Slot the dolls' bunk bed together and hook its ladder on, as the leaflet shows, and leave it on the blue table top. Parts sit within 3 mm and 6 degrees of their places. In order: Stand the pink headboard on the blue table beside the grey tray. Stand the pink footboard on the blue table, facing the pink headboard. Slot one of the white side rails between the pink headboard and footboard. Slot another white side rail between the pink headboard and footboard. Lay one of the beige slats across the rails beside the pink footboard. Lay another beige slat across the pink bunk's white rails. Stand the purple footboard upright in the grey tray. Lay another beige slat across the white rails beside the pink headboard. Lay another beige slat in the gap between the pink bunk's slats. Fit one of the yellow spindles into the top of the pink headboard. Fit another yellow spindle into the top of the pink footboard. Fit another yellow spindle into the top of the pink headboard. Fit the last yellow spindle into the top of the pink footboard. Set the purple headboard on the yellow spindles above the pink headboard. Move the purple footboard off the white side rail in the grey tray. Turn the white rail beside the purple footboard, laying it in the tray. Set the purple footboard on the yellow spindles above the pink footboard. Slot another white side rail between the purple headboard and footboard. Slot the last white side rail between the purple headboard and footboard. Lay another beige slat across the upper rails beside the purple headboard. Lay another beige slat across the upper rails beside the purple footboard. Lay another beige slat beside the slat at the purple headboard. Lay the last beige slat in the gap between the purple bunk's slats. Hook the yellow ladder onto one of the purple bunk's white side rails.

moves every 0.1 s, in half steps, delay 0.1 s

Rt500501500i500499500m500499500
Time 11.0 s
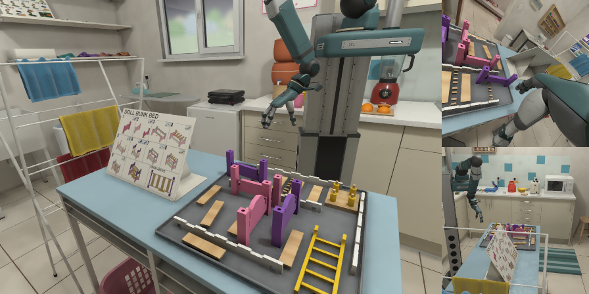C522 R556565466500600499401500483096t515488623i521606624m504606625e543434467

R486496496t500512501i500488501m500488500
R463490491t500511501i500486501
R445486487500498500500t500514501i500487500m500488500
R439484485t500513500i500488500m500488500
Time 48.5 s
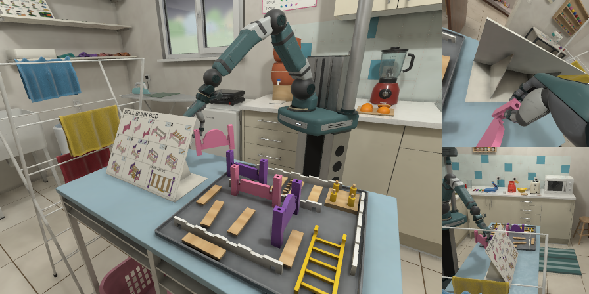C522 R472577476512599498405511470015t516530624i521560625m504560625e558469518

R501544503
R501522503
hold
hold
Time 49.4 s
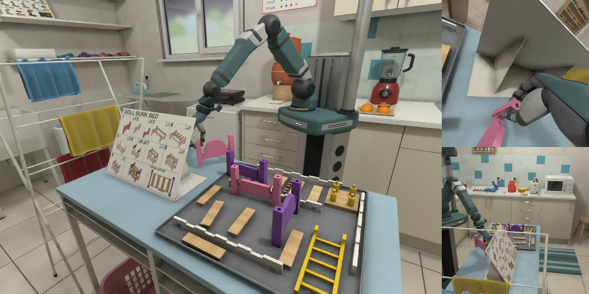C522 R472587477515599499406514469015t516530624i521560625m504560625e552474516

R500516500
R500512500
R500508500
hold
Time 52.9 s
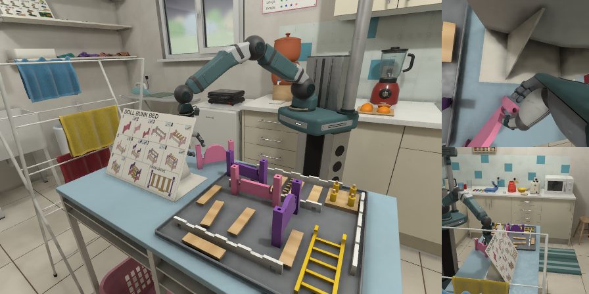C522 R471592476558580517423560477042t515518624i521575626m504575625e536493509

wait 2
Rt500506500i500494500m501495500
hold
Ri500494500m500495500
Rt500504500i500494500m500495500
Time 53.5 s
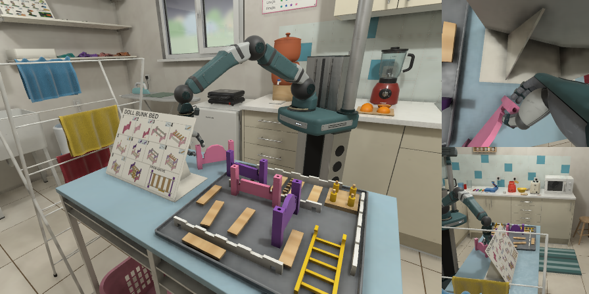C522 R471592476558580517423560477034t515522624i521571626m504572625e536494509

Rt500504500i500494500m500495500
Rt500499500i500499500m500495500
Rt500501500i500497499m500500499
Rt500508498i500494498m500499499
Rt501515497i500491498m500498499
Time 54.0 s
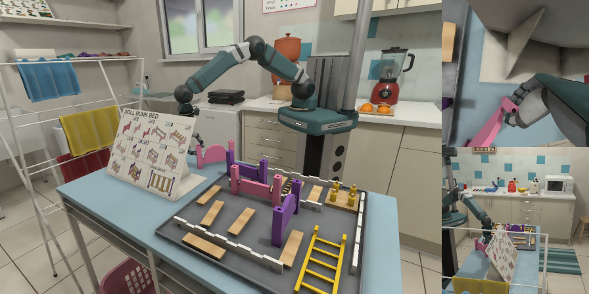C522 R471592476558580517423560477028t515523625i521566626m504567625e536493509

Rt501518495i500490497m500496499
Rt501516496
Ri500489497m500494498
Rt501510497i499490497m500495498
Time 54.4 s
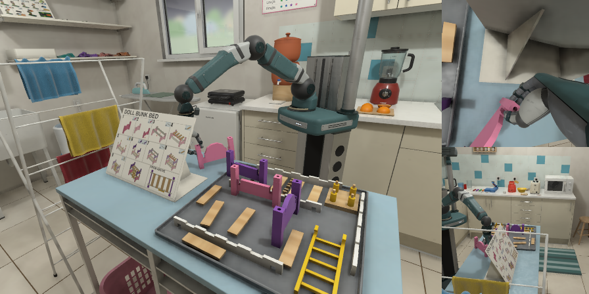C522 R471591476557580517423560477020t515530623i521564625m504566625e536493509

Rm500495498
hold
Rt503511497m500496499
hold
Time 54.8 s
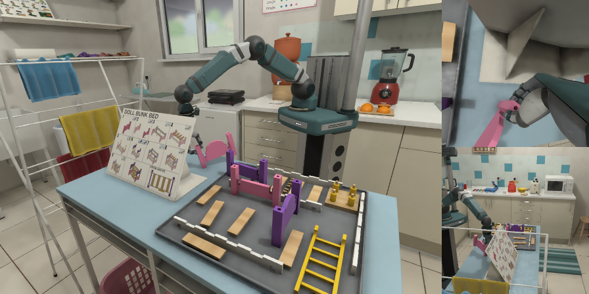C522 R471592476557580517423560477019t515530623i521563625m504564624e536493509

hold
hold
Rt501512497
Rt500512497
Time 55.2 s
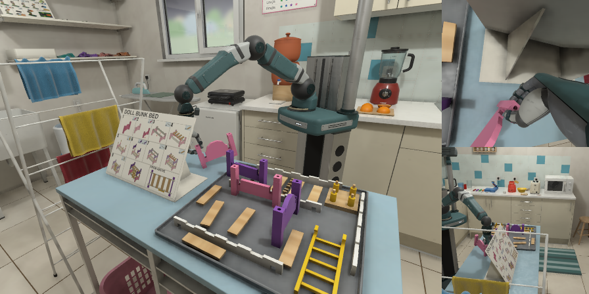C522 R471592476557580517423560477019t517529623i520563625m504563624e536493509

hold
hold
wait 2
R504486495500496500500
R510472491500490500500
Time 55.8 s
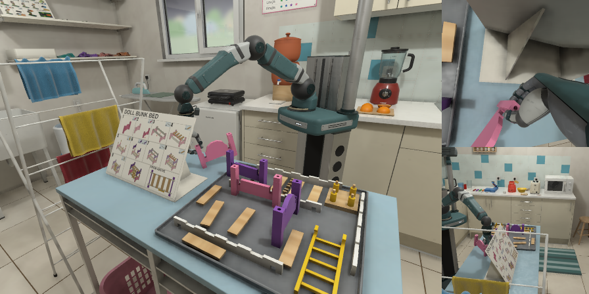C522 R471592476557580517423560477018t516530623i520563625m504563624e536493509

R519468482499482502500
R524470473499474502500
R530474469499470502500
R532478470498468504500
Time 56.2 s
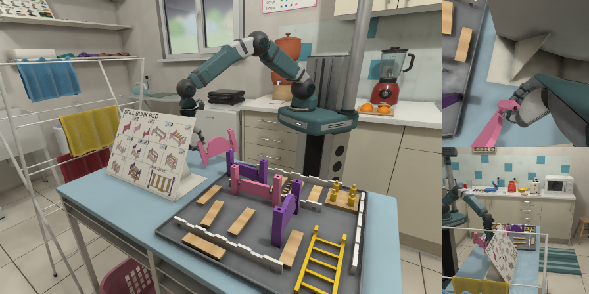C522 R475586473553581524426559467018t516530623i520563625m504564624e540489508

R533486468498466504500
R533496468499466502500
R533508468499468502500
R531514468498468504500
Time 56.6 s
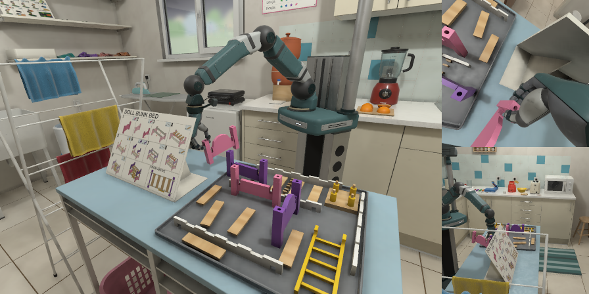C522 R482583467544583536435556449018t516530623i520563625m504564624e545485505

R530518471498470504500
R525518476499474502500
R518514484499482502500
R513510490500490500500
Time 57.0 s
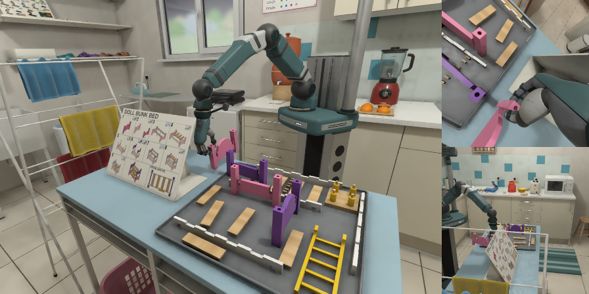C522 R488586460532584544447554435018t516530623i520563625m504564624e548484502

R507504494500494500500
hold
hold
hold
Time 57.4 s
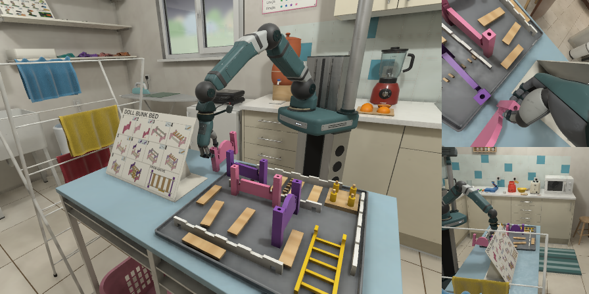C522 R489588459529584545450554432018t516530623i520563625m504564624e549484501

R499506502
R497514503
R497516503
R499512502
hold
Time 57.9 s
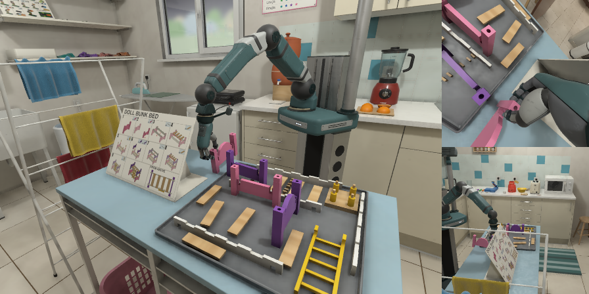C522 R489591459529584545450554432018t516530623i520563625m504564624e548485500

R500500500
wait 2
R500500500t501509498i500493498m500498499
Rt500503500i500498500m500499500
Rt500499500i500501500m500501500
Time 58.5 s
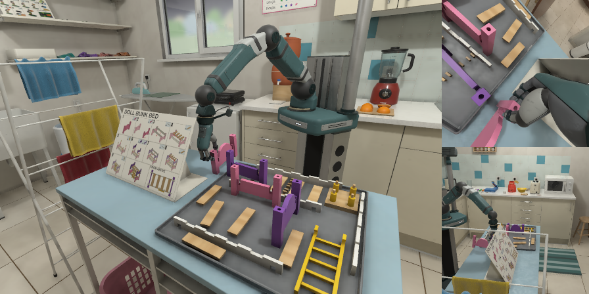C522 R489591459529584545450554432019t516529624i521563625m504564624e548485500

Rt500497500i500503500m500503500
Rt500496500i500505500m500505500
Rt500491500i500511500m500511501
Rt500491500i500512500m500510501
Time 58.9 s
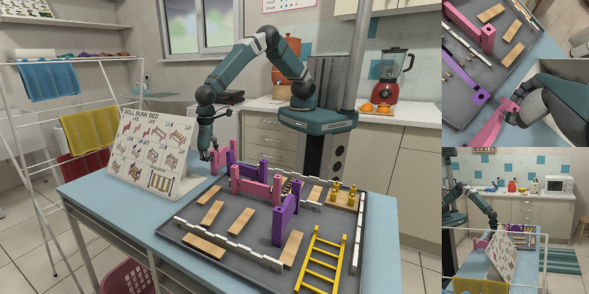C522 R489591459529584545450554432028t515524624i521567625m504568624e548485500

Rt500494500i500506500m500506500
Rt500498500m500501500
Rt500501500
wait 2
R500476500
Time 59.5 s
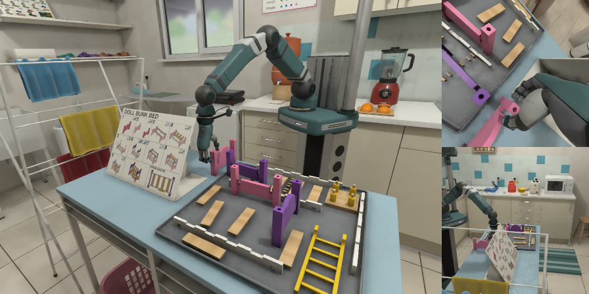C522 R489591459529584545450554432042t515518624i521575625m504575625e547485500

R500450500
R503442499500504500500
R505446498500508500500
R511462494499516497500
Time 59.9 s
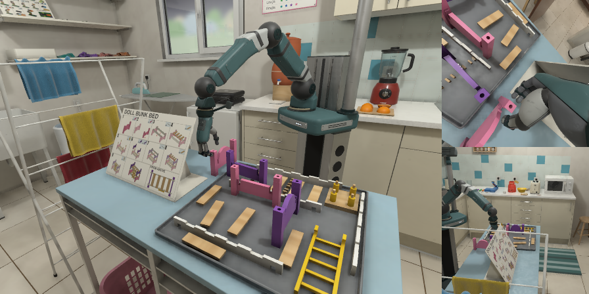C522 R489581459530584545449554433042t515519624i521575625m504575625e551481502

R519476491499524497500
R523484488499530497500
R523484486499534497500
R525484487500536496500
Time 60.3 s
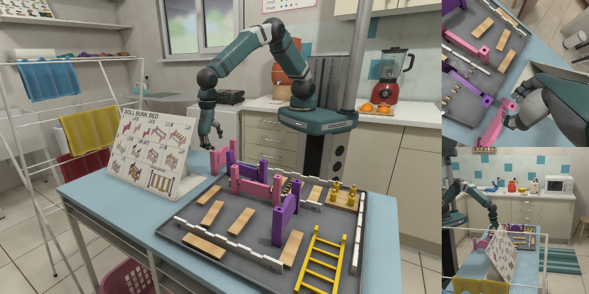C522 R493576457538584538439554441042t515519624i521575625m504575625e554479503

R527484488500536496500
R526484485499536497500
R526486485499534497500
R524486484499534497500
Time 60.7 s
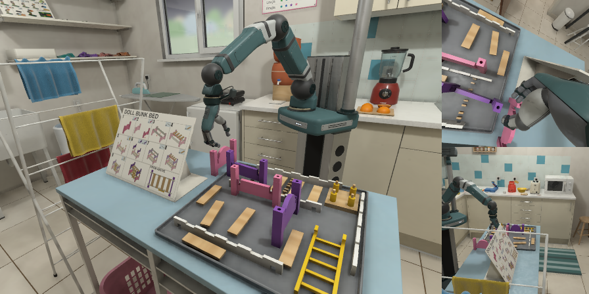C522 R499573453549583526427555460042t515519624i521575625m504575625e557476503

R524486484499536497500
R525488482500536496500
R524490480500536496500
R520492478501534498500
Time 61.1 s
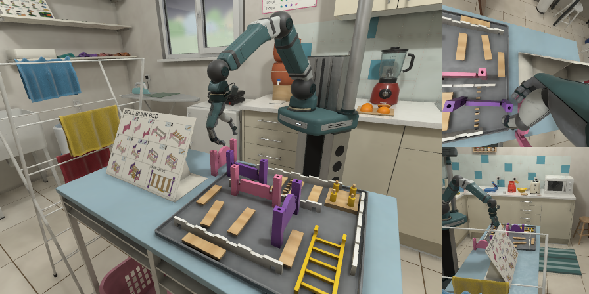C522 R505570449556582511420557480042t515519624i521575625m504575625e561473504

R516494477501534498500
R515496474501536498500
R514500471501536498500
R510504467501534498500
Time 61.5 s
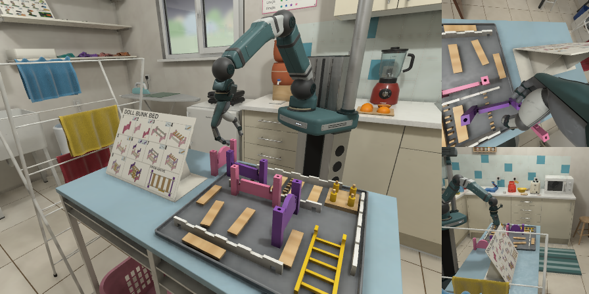C522 R509568443558581495419558502042t515519624i521575625m504575625e563473502

R506508461501534498500
R497516455501536498500
R491522449501536498500
R488526447501532498500
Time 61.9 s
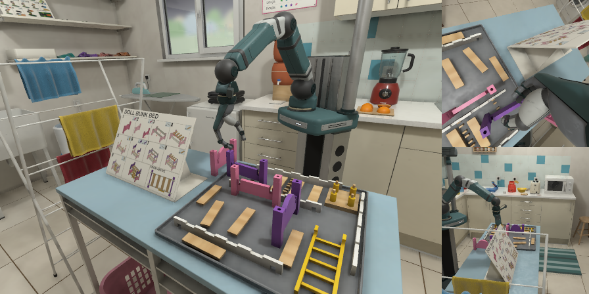C522 R510570434556580480423560524042t515519624i521575625m504575625e562476498

R486526451501528498500
R488520462500522500500
R493512475500516500500
R497506488
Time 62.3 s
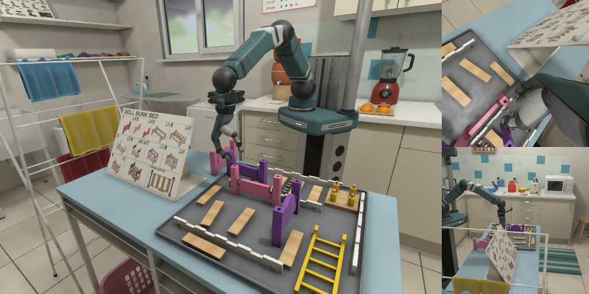C522 R507576423552580470431560541042t515519624i521575625m504575625e558483491

hold
hold
hold
R501520503
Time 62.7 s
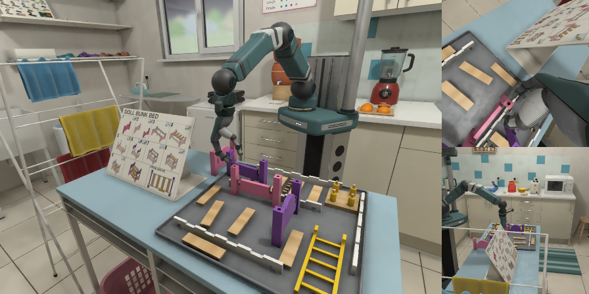C522 R506576422551580468433560543042t515519624i521575625m504575625e558484490

R501542503500502500500
R500550500
R500548500
R500538500
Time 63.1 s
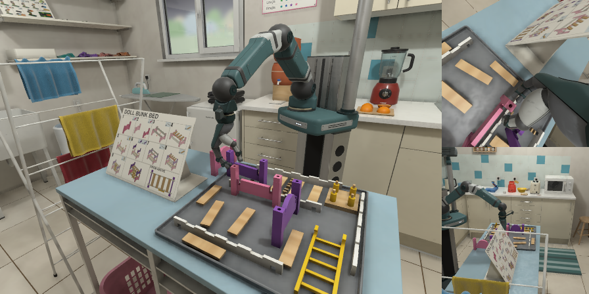C522 R507584422551580467433560544042t515519624i521575625m504575625e556487488

R500526500
R500514500
hold
hold
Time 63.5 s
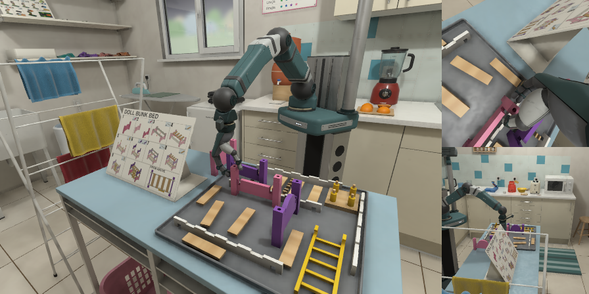C522 R507590422551580467433560544042t515519624i521575625m504575625e555489487

Rt500504500i501496500m500496500
hold
Rt500504500i500496500m500496500
Rt500504500i500496500m500496500
Rm500496500
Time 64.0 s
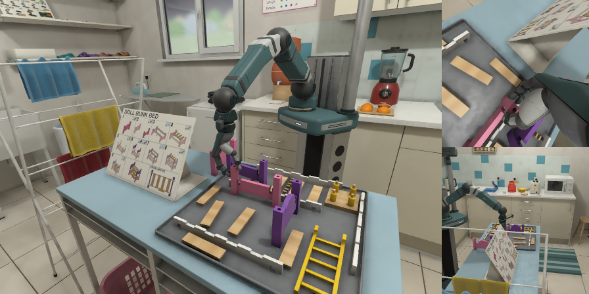C522 R507590422551580467433560544033t515522624i521571625m504571625e555489487

Rt500503500i500496500m500496500
Rt500499500i500496500m500496500
Rm500501500
Ri500496500m500501500
Rt500503500i499500500m500499500
Rt500509498i500497499m500496499
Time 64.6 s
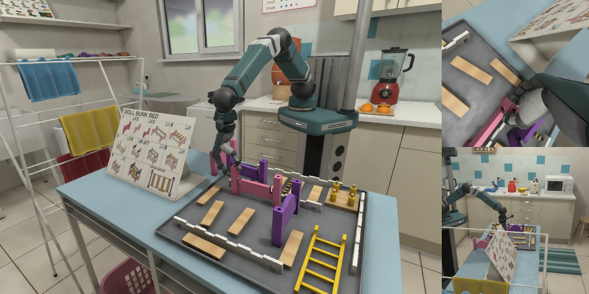C522 R507590422551580467433560544029t515522624i521566625m504568625e555489487

Rt501515497i500493498m500494499
Rt501516496i500491497m500495498
Rm501494498
Ri499491498m501493498
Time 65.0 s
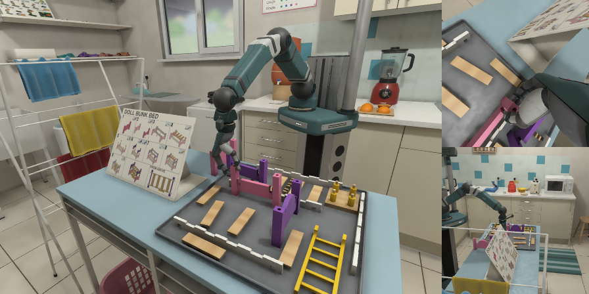C522 R506590422550580467433560544023t516527624i521565625m504566625e555489487

hold
Ri500491498
Rt502510498
hold
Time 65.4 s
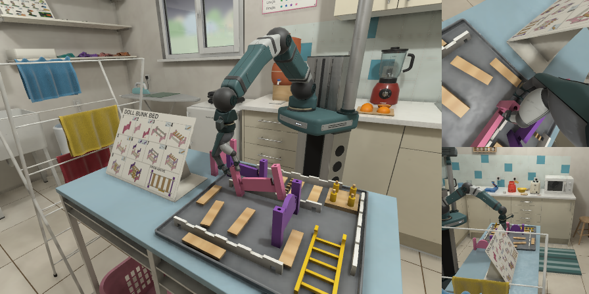C522 R507590422550580467433560544019t516529623i521563625m505563624e555489487

hold
Rt501511497
hold
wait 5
R500476500
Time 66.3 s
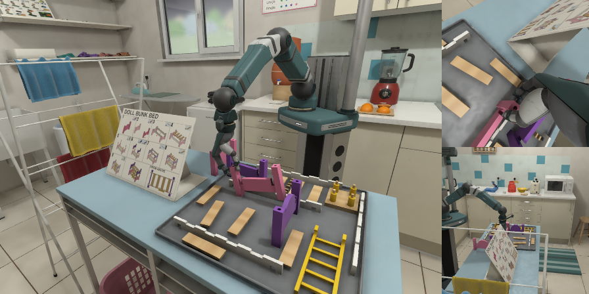C522 R507590422550580467433560544018t516529624i521563625m505563624e555489487

R500452500
R499432502
R500422504
R500416515500504500500
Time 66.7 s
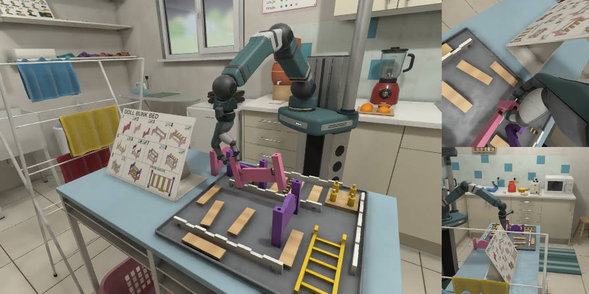C522 R507579422550580467433560544018t516529624i522563625m505563624e557486489

R501418533500508500500
R500430561500516500500
R500448581500524500500
R502466583501524498500
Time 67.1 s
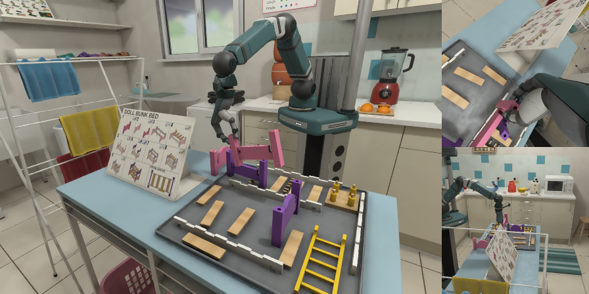C522 R506563431546580462437560549018t516529624i522563625m505563624e562476497

R501480574501522498500
R496488570501524498500
R493494573501526498500
R484498578500528500500
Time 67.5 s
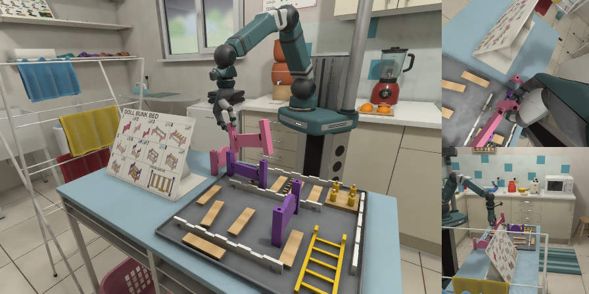C522 R506558450538580453449560562018t516529624i522563625m505563624e568466510

R476502583500532500500
R471508583501534498500
R467512582500534500500
R465514576500534500500
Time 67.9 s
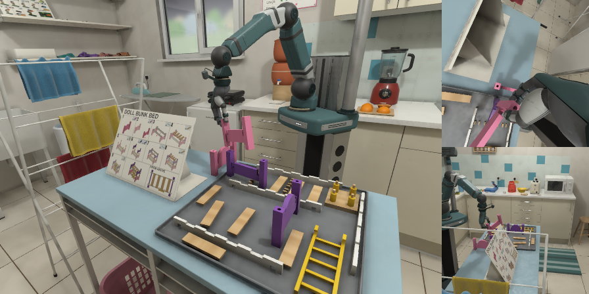C522 R500559465526580446464560571018t516529624i522563625m505563624e569464516

R463514576500534500500
R460516574500534500500
R460518574500534500500
R456520573500534500500
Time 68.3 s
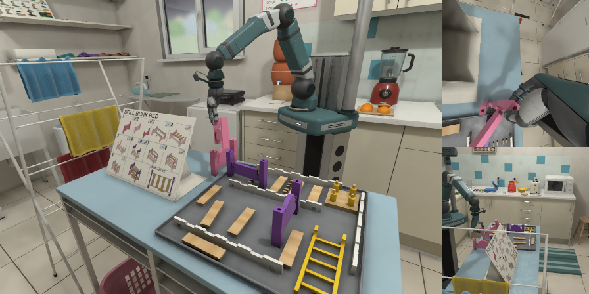C522 R490563484509580440486560579018t516529624i522563625m505563624e566464523

R454520572500536500500
R453522574500536500500
R451524575500534500500
R449524574500534500500
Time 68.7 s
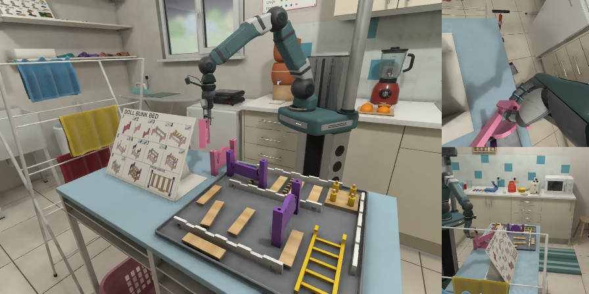C522 R479568500494580440508560579018t516529624i522563625m505563624e559467527

R447526573500534500500
R444526574499534502500
R444526576499536502500
R446526577499536502500
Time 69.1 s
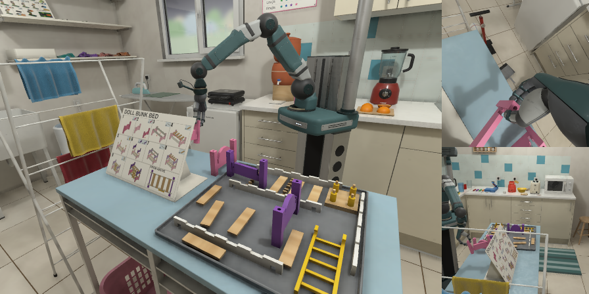C522 R468573515480580443526560576018t516529624i522563625m505563624e553471530

R446530575499532502500
R453534565500528500500
R461536551500522500500
R479536530499514502500
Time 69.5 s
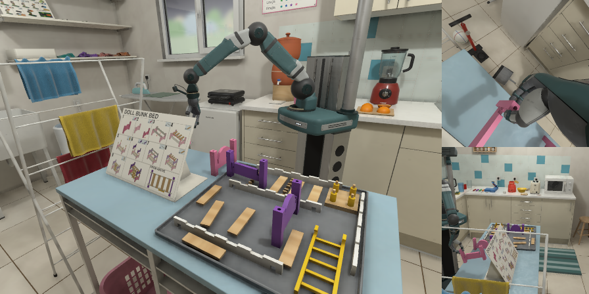C522 R456580530468580449543560567018t516529624i522563625m505563624e543478536

R493532510
R499518502
hold
hold
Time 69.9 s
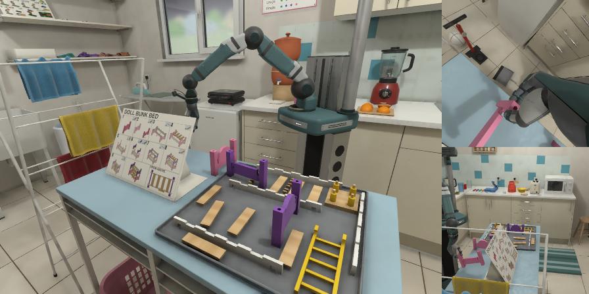C522 R454586533465580450545560566018t516529624i522563625m505563624e539482537

hold
R499512497501498498500
R499524497500496496500
R498524499
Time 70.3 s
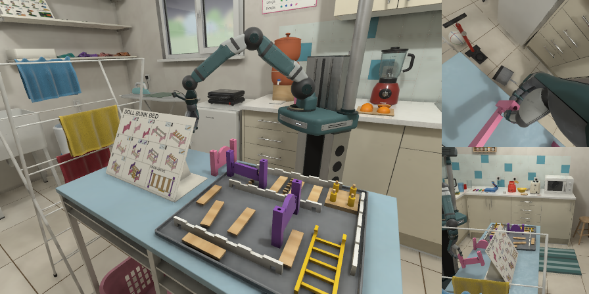C522 R454588533467580450545560566018t516529624i522563625m505563624e538483537

R500516500
R502508501
R500502500
hold
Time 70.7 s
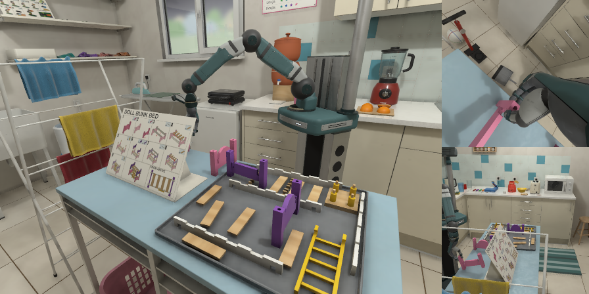C522 R454591533468580450545560567018t516529623i522563625m505563624e536485537

hold
Rt501508498i500494498m500498499
Rt500503500i500498500m500499500
Rt500499500i500501500m500501500
Rt500497500i500503500m500503500
